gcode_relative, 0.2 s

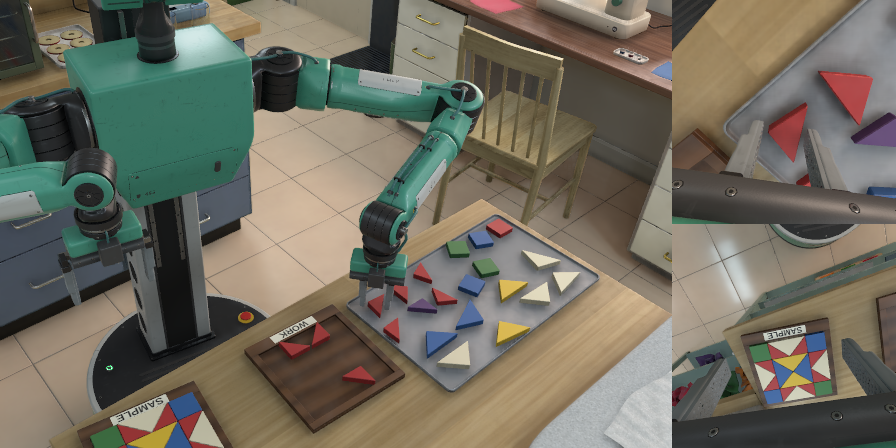R 443 -233 1042, 0 0 -100, 0 100 0, 110. L 481 270 804, 0 0 -100, 64 76 0, 41. Base. Camera 1350 -375 1853, -67 41 -62, 50 86 4

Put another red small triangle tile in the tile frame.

T2 G91 G1 X-0.4 Y0.0 Z0.0 A0.0 B0.0 C0.0 S24.9
